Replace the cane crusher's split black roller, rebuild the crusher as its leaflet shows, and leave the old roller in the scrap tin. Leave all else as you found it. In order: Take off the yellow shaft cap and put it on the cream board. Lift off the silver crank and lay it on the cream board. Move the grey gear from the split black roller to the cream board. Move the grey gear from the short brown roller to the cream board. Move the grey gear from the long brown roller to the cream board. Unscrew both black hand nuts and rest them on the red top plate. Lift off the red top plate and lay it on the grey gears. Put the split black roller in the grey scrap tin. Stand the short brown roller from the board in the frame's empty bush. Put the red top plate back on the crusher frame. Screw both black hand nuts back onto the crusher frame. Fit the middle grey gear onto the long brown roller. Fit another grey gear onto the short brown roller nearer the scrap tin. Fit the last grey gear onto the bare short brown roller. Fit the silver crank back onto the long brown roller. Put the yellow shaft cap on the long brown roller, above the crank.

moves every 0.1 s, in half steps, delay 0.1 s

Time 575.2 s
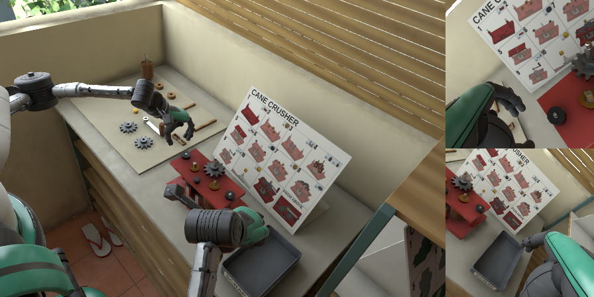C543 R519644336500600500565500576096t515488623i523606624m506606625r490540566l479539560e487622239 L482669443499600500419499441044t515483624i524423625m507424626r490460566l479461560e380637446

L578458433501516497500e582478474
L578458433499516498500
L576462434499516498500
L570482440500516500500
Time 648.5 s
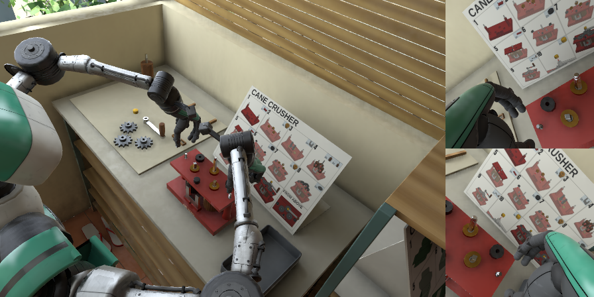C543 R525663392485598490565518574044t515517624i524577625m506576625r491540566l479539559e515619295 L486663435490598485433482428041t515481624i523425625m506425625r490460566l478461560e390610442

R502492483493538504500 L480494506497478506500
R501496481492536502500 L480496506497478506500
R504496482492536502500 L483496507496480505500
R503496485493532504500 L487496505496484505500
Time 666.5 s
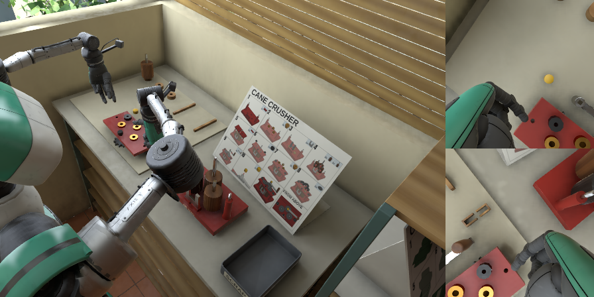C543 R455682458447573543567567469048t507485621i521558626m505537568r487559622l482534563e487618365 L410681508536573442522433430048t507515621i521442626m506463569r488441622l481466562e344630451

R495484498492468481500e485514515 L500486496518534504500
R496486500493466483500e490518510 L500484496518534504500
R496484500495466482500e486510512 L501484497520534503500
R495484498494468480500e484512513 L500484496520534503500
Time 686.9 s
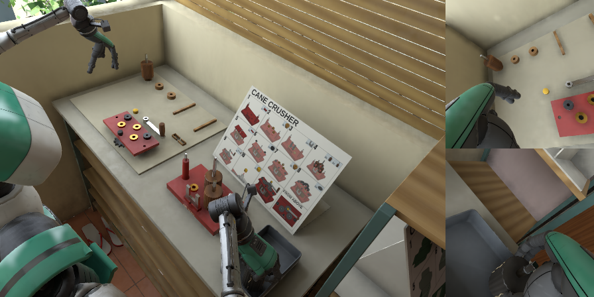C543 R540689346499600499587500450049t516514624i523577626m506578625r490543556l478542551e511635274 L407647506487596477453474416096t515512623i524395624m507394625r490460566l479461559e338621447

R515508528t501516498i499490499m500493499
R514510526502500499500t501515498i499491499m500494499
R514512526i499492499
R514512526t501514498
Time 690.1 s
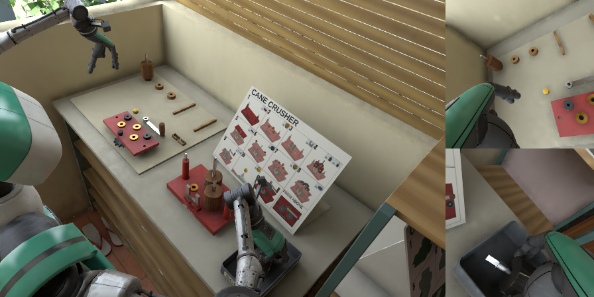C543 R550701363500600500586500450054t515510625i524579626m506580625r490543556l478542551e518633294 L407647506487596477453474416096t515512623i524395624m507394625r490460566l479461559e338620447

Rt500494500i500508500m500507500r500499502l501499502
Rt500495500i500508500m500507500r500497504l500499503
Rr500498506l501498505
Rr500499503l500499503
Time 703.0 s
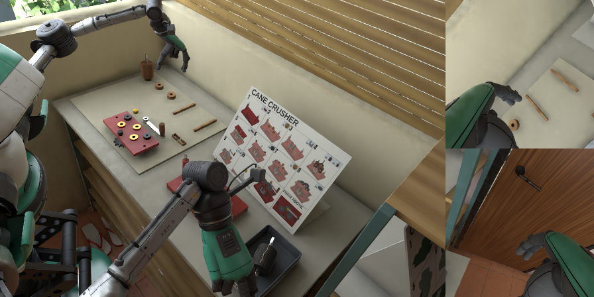C543 R517646318500600500549501413068t515505625i524588626m506588625r490540566l478539559e451615277 L465648519479597487419475447086t515504624i524403626m507401625r490460566l479461559e377622500

L452524593508474494500t500497500i500499500m500501500
L452522596508474494500t500488501i500505500m500504500r500500498l500500499
L452522596508474494500t500499500i500503500m500502500r499500500l500499500
L452522596509474495500i500502500
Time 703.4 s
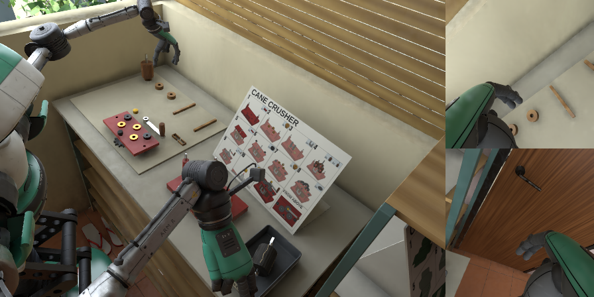C543 R517646318500600500549500413068t515505625i524588626m506588625r490540566l478539559e451615277 L456653538485598488428481433072t515495625i524408626m507407625r490460566l479461559e370626501

L452524596511472494500r500500501l500500501e478510501
L452524596511472494500e479506500
L452524596508474494500
L452524596508474494500
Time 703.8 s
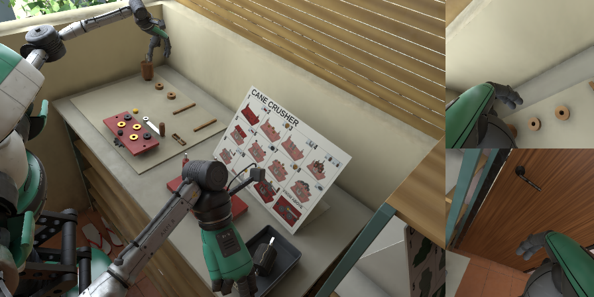C543 R517646318500600500549500413068t515505625i524588626m506588625r490540566l478539559e451615277 L446659560492599492444489418075t515498624i524408626m507407625r490460567l479461560e365629502

L452524596508474494500
L452522596511474494500
L454522593511474494500
L458520586509476495500
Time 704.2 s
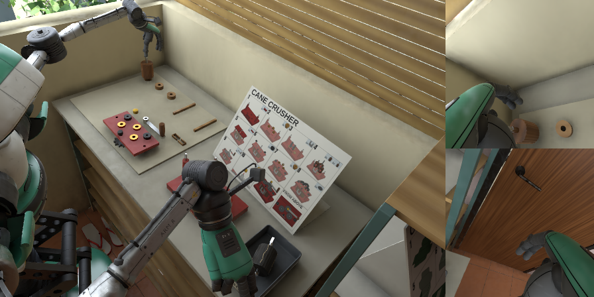C543 R517646318500600500549500413068t515505625i524588626m506588625r490540566l478539559e451615277 L436664580497600496460495409076t515498624i524408626m507407625r490460567l479461560e366630502

L465516571507480496500
L475512552507486496500
L489506526
hold
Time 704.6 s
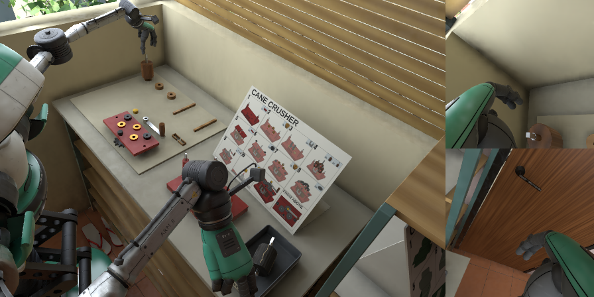C543 R517646318500600500549500413068t515505625i524588626m506588625r490540566l478539559e451615277 L431667591500600499469499405076t515498624i524408626m507407625r490460567l479461560e371630502

hold
L500498500
hold
hold
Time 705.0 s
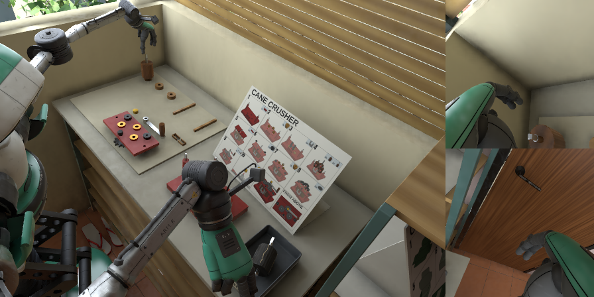C543 R517646318500600500549500413068t515505625i524588626m506588625r490540566l478539559e451615277 L431666591500600500469500405076t515498624i524408626m507407625r490460567l479461560e371630502

L495518496500498500500
L491536491
L486552491
L487556493
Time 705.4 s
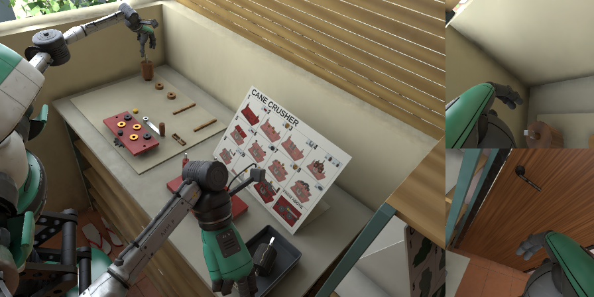C543 R517646318500600500549500413068t515505625i524588626m506588625r490540566l478539559e451615277 L430671590500600500470500405076t515498624i524408626m507407625r490460567l479461560e368632502

L491558496
L496554497e492506502
L499548498
L500538500
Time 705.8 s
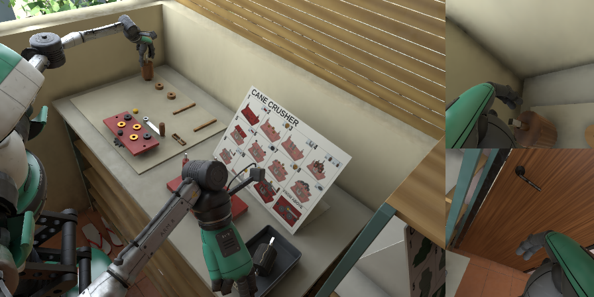C543 R517646318500600500549500413068t515505625i524588626m506588625r490540566l478539559e451615277 L428682590500600500470500405076t515498624i524408626m507407625r490460567l479461560e365635503

L499526498
hold
hold
hold
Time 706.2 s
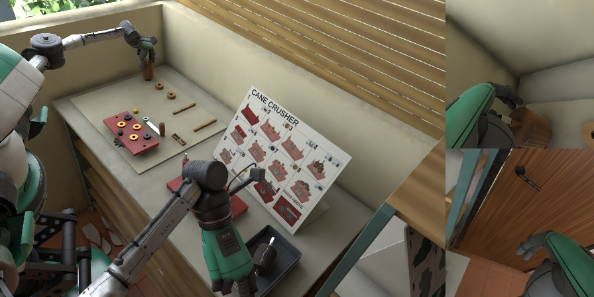C543 R517646318500600500549500413068t515505625i524588626m506588625r490540566l478539559e451615277 L428687590500600500470500405076t515498624i524408626m507407625r490460567l479461560e364635503

hold
L498498501t500496500i500502500m500503500
Lt500494500i500504500m500505500
Lt500494500i500504500m500505500
Lt500494500i500504500m500505500
Lt500495500i500504500m500505500
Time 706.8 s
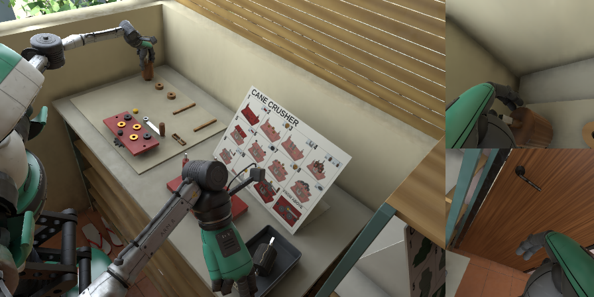C543 R517646318500600500549500413068t515505625i524588626m506588625r490540566l478539559e451615277 L428687590500600500470500405067t515493624i524411626m507412625r490460567l479461560e364635503

Lt500495500i500504500m500505500
Lt500496500i500504500m500505500
Lt500496500i500504500m500505500
Lt500496500i500505500m500505500
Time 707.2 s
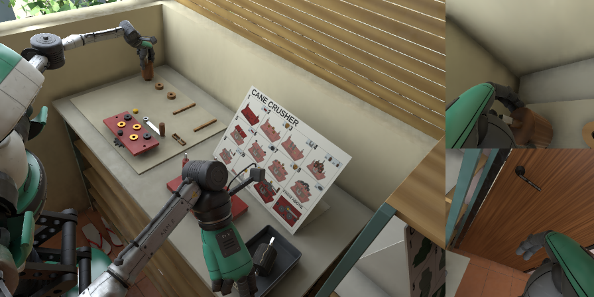C543 R517646318500600500549500413068t515505625i524588626m506588625r490540566l478539559e451615277 L428687590500600500470500405054t515488624i524417626m506419625r490460567l479461560e364635503

Lt500501500i500505500m500501500
Li500505500m500499500
Lt500495500i500502500m500503500r500500499
Lt501483498i499505499m500508498r500500497l500500498
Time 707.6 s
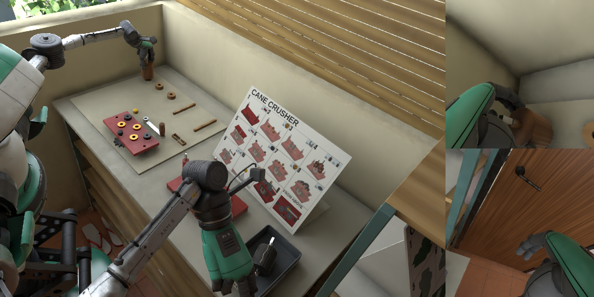C543 R517646318500600500549500413068t515505625i524588626m506588625r490540566l478539559e451615277 L428687590500600500470500405051t515487624i524421626m506420625r490460566l479461560e364635503

L500492500t501474495i499510498m499512497l501500497
L500482500t502473495i499512498m499512497r500500497
L502464499t502473495i499514498m500514497r500500497l501499497
L502454499r500500497
L500448500r500500497l500500498
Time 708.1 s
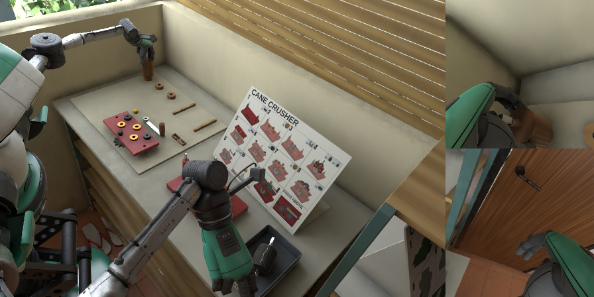C543 R517646318500600500549500413068t515505625i524588626m506588625r490540566l478539559e451615277 L428683590500600500470500405048t516485624i524421625m506421625r490460562l479460556e364634502

L500454500r500500497l500500498
L500470500
Lt501473494r500499497l500499498
hold
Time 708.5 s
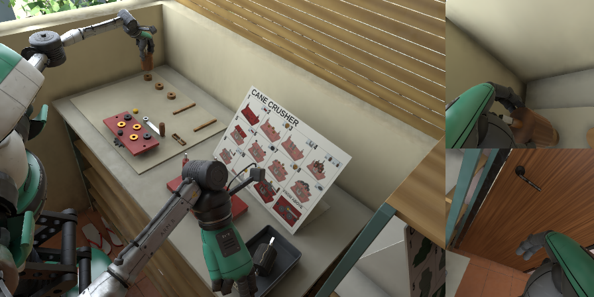C543 R517646318500600500549500413068t515505625i524588626m506588625r490540566l478539559e451615277 L428675590500600500470500405048t516485624i524421625m506421625r491460559l479460553e365633502

L499498498
Lr499499499l500499499
hold
L504494486
L510490468500504500500r500498499l500500499
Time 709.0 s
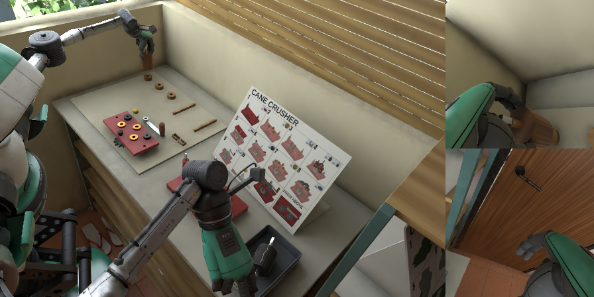C543 R517646318500600500549500413068t515505625i524588626m506588625r490540566l478539559e451615277 L428675590500600500470500405048t515485624i524421625m506421625r490459557l478459552e365633502

L518484440500508500500
L525478416500512500500
L531472397498514501500
L534470389498516501500
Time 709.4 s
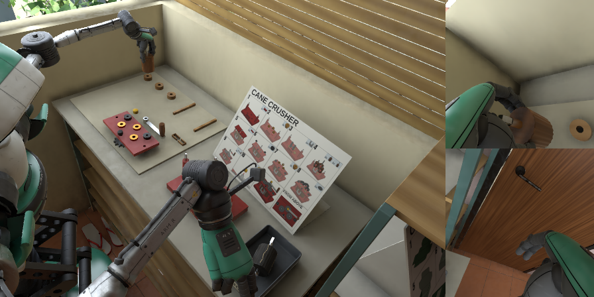C543 R517646318500600500549500413068t515505625i524588626m506588625r490540566l478539559e451615277 L432673580500600500466500406048t515485624i524421625m506421625r490457556l478459551e358634502

L534470389498516501500
L534470389497516499500
L534470389497516499500
L534472389498518501500
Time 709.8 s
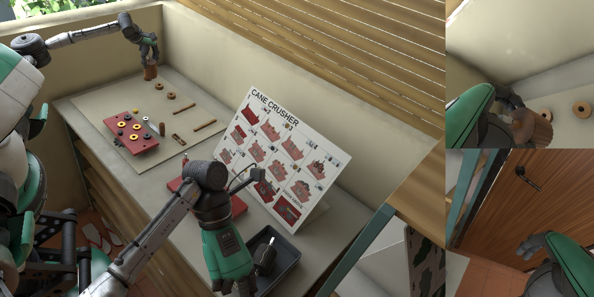C543 R517646318500600500549500413068t515505625i524588626m506588625r490540566l478539559e451615277 L438668558500600501456500410048t515485624i524421625m506421625r490457556l478459551e351636501

L534472389498518501500
L534470389498516501500
L535470388498516501500
L536470390498516501500
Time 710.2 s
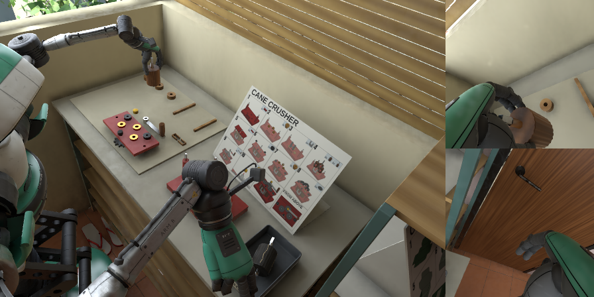C543 R517646318500600500549500413068t515505625i524588626m506588625r490540566l478539559e451615277 L446661533500600501445501417048t515485624i524421625m506421625r490457556l478459551e350636501

L535472391498516501500t503473494
Re498500501 L534470389498516501500e531478504
L534470389498516501500e535472502
L534468389498516501500e541468501
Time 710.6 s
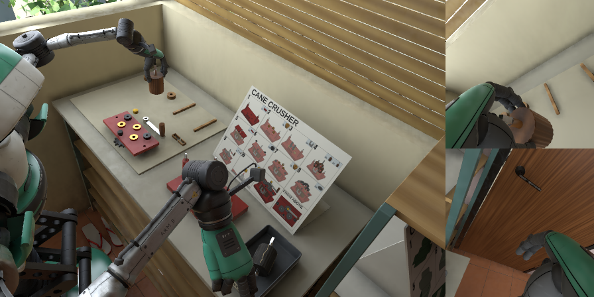C543 R517646318500600500549500413068t515505625i524588626m506588625r490540566l478539559e451615277 L452657514499600501437500422048t516485624i524421625m506421625r490457556l478459551e355633502

L533472392498516501500e547468500
L533472392500516500500
L533470392500516500500
L532472390498516501500
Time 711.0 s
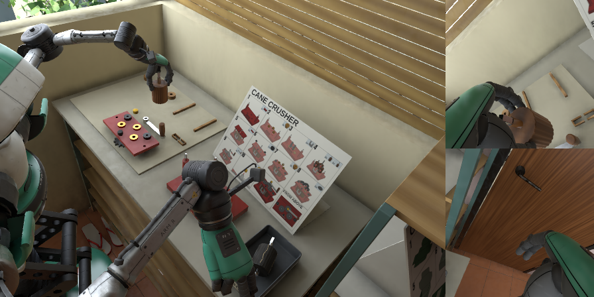C543 R517646318500600500549500413068t515505625i524588626m506588625r490540566l478539559e451615277 L459651492499600501429500430048t516485624i524421625m506421625r490457556l478459551e364627502

L533470392498516501500
L535470391500516500500e567454480
L535470391500516500500e568452475
L533470392500516500500e568456470
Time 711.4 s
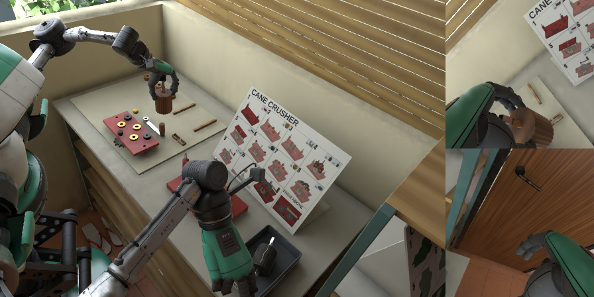C543 R517646318500600500549500413068t515505625i524588626m506588625r490540566l478539559e451615277 L466646469499600501421500438048t516485624i524421625m506421625r490457556l478459551e377619499

L534470393500516500500e570460465
L534472393500516500500e570460458
L534470393499516498500e566460453
L533470392497516499500
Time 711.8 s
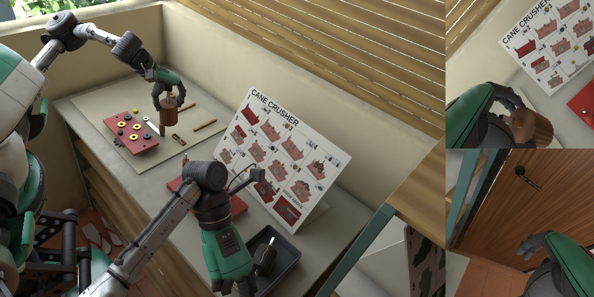C543 R517646318500600500549500413068t515505625i524588626m506588625r490540566l478539559e451615277 L473640447498600502415499447048t516485624i524421625m506421625r490457556l478459551e391610492

L532472390498516501500
L533470392500516500500
L534472393500516500500e559470432
L533472396499516498500e551470430
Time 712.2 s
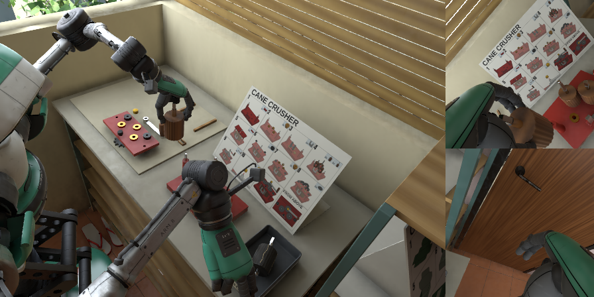C543 R517646318500600500549500413068t515505625i524588626m506588625r490540566l478539559e451615277 L479635425498600502410499457048t516485624i524421625m506421625r490457556l478459551e405604480

L528474408499514498500
L519480429499510498500
L513486457499506498500
hold
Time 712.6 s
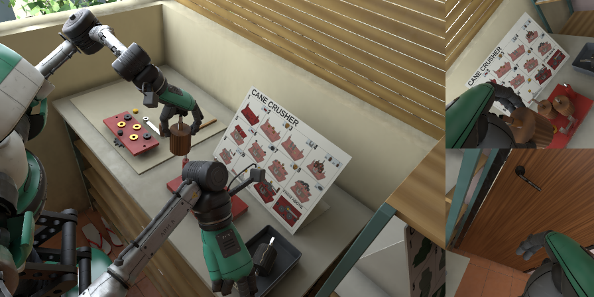C543 R517646318500600500549500413068t515505625i524588626m506588625r490540566l478539559e451615277 L485630405498600502406499467048t516485624i524421625m506421625r490457556l478459551e415599466

L501496497
L498498501
hold
Lt501473494i498514498 B500499501
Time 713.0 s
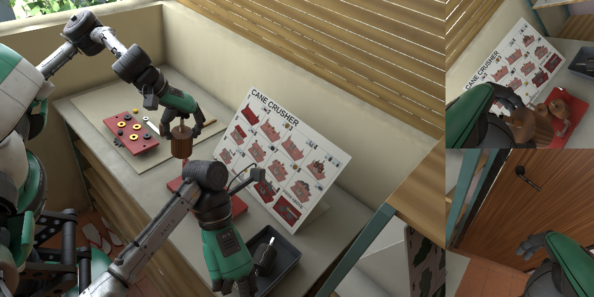C543 R517646318500600500549500413068t515505625i524588626m506588625r490540566l478539559e451615277 L486630404499600501406499467048t516485624i524421625m506421625r490457556l478459551e416599465

B501494507
B504485520
B507474536
B510464550
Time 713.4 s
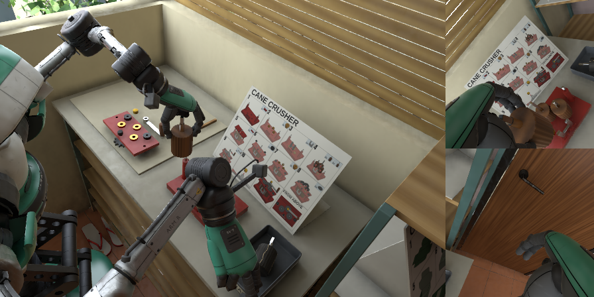C543 R522645322500600500553500415068t515505625i524588626m506588625r490540566l478539559e459615277 L486630406499600501407499462048t516485624i524421625m506421625r490457556l478459551e414599463

B513455561
B516449570
B517445576
B518443579
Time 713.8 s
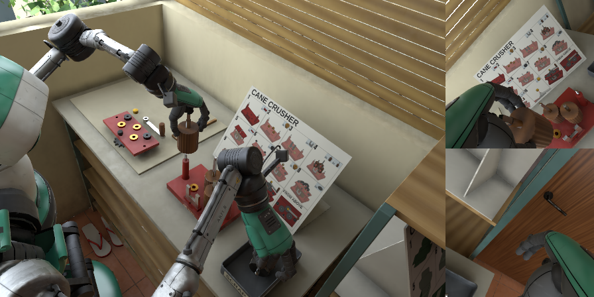C543 R541646335500600500568500427068t515505625i524588626m506588625r490540566l478539559e487615280 L491630411498600501416499446048t516485624i524421625m506421625r490457556l478459551e408599454

B518444578
B517447573
B514453565
B511460554
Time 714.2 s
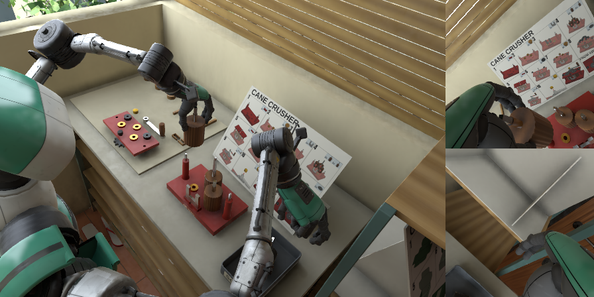C543 R559646354499600500582501442068t515505625i524588626m506588625r490540566l478539559e517615289 L494630418498600501429499430048t516485624i524421625m506421625r490457556l478459551e404599443

B508470541
B505481527
B502492512
L492498502500500500500
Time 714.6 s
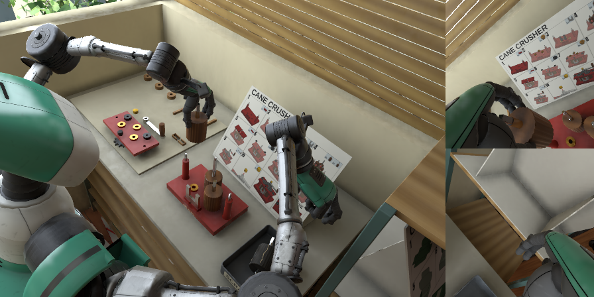C543 R565646363499600500586501450068t515505625i524588626m506588625r490540566l478539559e528615294 L495630421498600501435499424048t516485624i524421625m506421625r490457556l478459551e402599438

L494496501
hold
hold
hold
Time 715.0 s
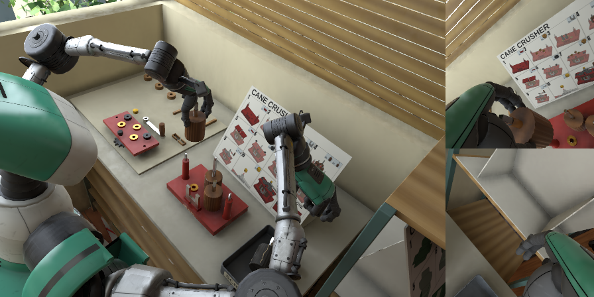C543 R564646363500600500586500449068t515505625i524588626m506588625r490540566l478539559e528615294 L494630421498600501435499424048t516485624i524421625m506421625r490457556l478459551e403599438

hold
hold
L499516498
L501540497
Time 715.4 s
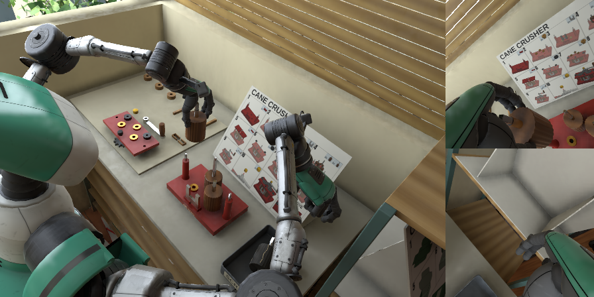C543 R564646363500600500586500449068t515505625i524588626m506588625r490540566l478539559e528615294 L494630421498600501435499424048t516485624i524421625m506421625r490457556l478459551e403599438

L503570496
L503584496
L502594495500502500500e504530516
L502590495e505528513
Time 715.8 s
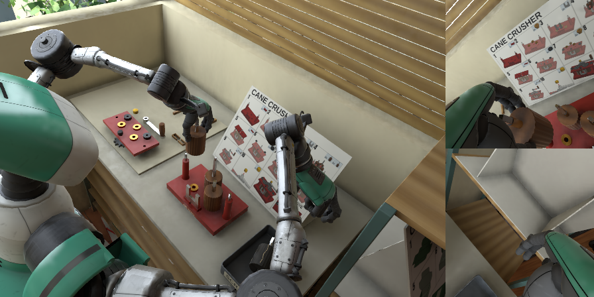C543 R565646363499600500586501449068t515505625i524588626m506588625r490540566l478539559e528615294 L495647420498600501435499424048t516485624i524421625m506421625r490457556l478459551e404605442

L502574495e506526511
L501554497e506522508
L501526497e502508504
L499506498
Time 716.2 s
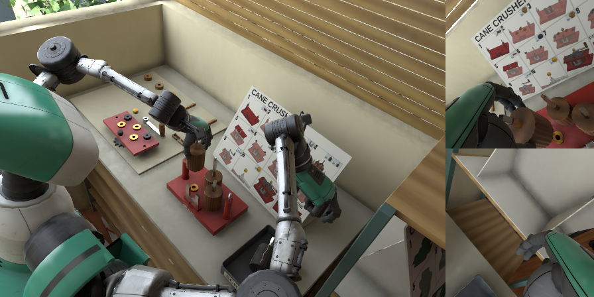C543 R565646363499600500586501449068t515505625i524588626m506588625r490540566l478539559e528615294 L495659420498600501434499425048t516485624i524421625m506421625r490457556l478459551e405609443

hold
hold
hold
hold
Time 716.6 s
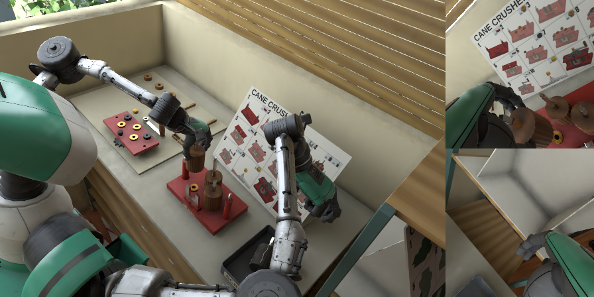C543 R564646363500600500586500449068t515505625i524588626m506588625r490540566l478539559e528615294 L495659420498600501434499425048t516485624i524421625m506421625r490457556l478459551e405609443

L500496500t500473494i497514498m501514496
L502496499
hold
hold
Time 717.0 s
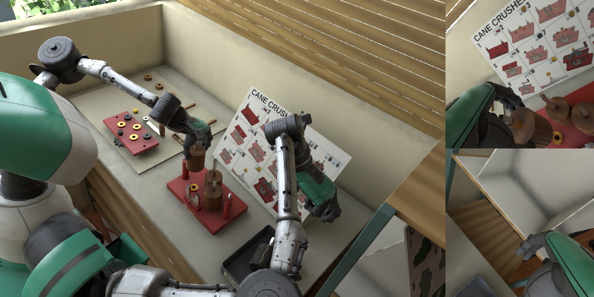C543 R564646363500600500586500449068t515505625i524588626m506588625r490540566l478539559e528615294 L496659420498600501434499425048t515485624i523421625m507421625r490457556l478459551e405609443

hold
L496514502499504498500
L495530503499508498500
L495546503
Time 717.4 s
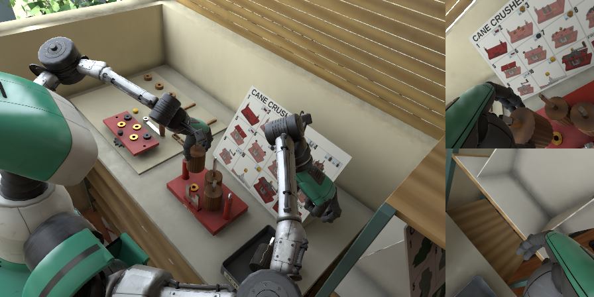C543 R565646363500600500586501449068t515505625i524588626m506588625r490540566l478539559e528615294 L496661420499600501433499426048t515485624i523421625m507421625r490457556l478459551e405609444

L498550501
L499554498
L499552498500502500500e506516503
L497548499e507514501
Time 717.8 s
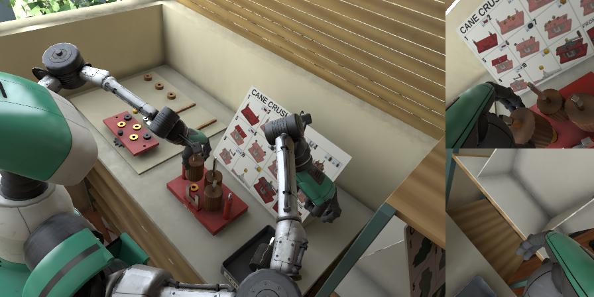C543 R565646363500600500586500449068t515505625i524588626m506588625r490540566l478539559e528615294 L495673420499600500432499427048t514485624i523422625m507421625r490457556l478459551e405615446

L497540499t503473494e504512503
L499524498
hold
hold
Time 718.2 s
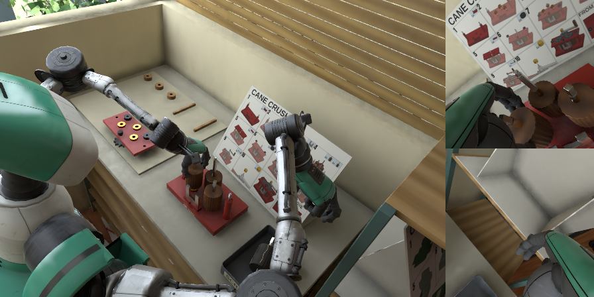C543 R565646363500600500586500449068t515505625i524588626m506588625r490540566l478539559e528615294 L495679420498600501431499427048t515485624i523421625m507421625r490457556l478459551e406617446

hold
L501500502
L501504502500498500500
L501506502
L501502502
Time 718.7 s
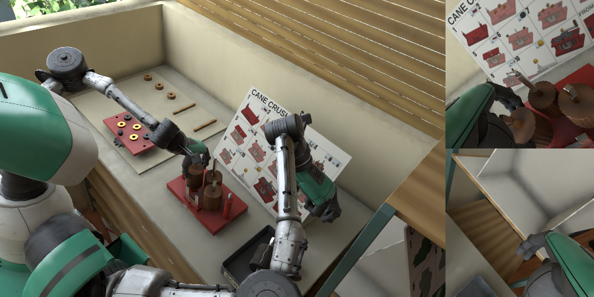C543 R565646363500600500586500449068t515505625i524588626m506588625r490540566l478539559e528615294 L495680421498600501432499427048t515485624i523421625m507421625r490457556l478459551e406618446

L499500503
hold
L496500500
L496498497
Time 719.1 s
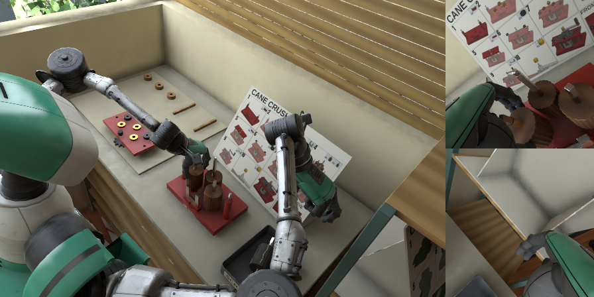C543 R565646363500600500586500449068t515505625i524588626m506588625r490540566l478539559e528615294 L495681421498600501432499427048t515485624i523421625m507421625r490457556l478459551e406618446

L498500496
hold
L501500497
L502498499
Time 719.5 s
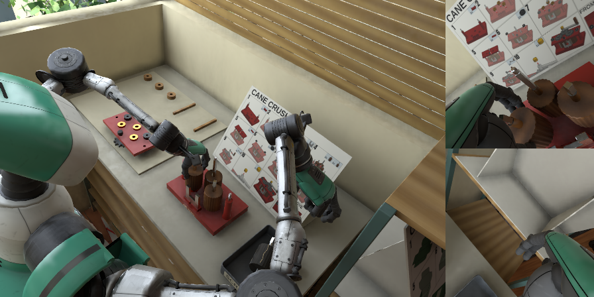C543 R565646363500600500586500449068t515505625i524588626m506588625r490540566l478539559e528615294 L495681421498600501432499427048t515485624i523421625m507421625r490457556l478459551e406618446

L503500501
L501500502
L498502501
L497502499
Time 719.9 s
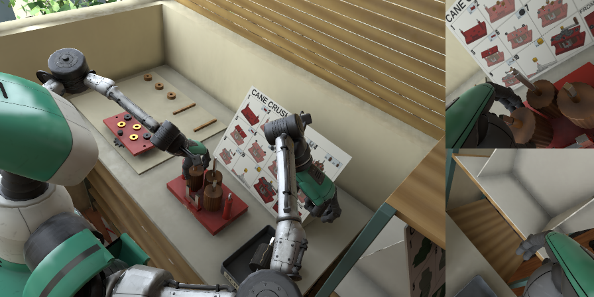C543 R565646363500600500586500449068t515505625i524588626m506588625r490540566l478539559e528615294 L496681421498600501432499427048t515485624i523421625m507421625r490457556l478459551e406618446

hold
hold
hold
L499508498
L499518498
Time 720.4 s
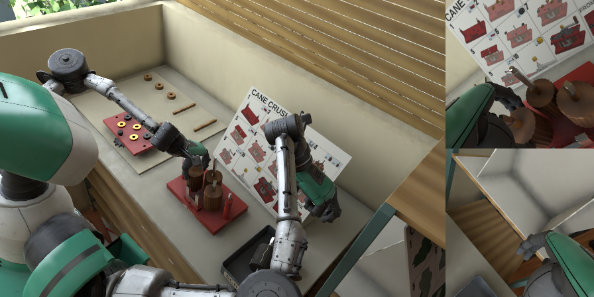C543 R565646363500600500586500449068t515505625i524588626m506588625r490540566l478539559e528615294 L495682421499600501432499427048t515485624i523421625m507421625r490457556l478459551e406619446

L497516499
hold
L500498500
L500498500
